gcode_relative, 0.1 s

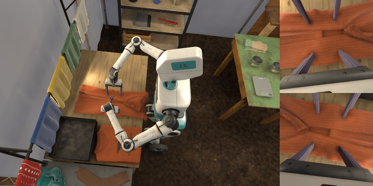R 480 -95 819, 0 28 -96, 100 0 0, 108. L 478 64 819, 0 -28 -96, -100 -1 0, 106. Base. Camera 286 632 2304, -2 -46 -89, -100 -7 6

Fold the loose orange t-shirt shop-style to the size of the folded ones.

T1 G91 G1 X0.0 Y-1.9 Z-0.4 A0.0 B0.0 C0.0 S108.1
T2 G91 G1 X0.0 Y1.9 Z0.0 A0.0 B0.0 C0.0 S109.2
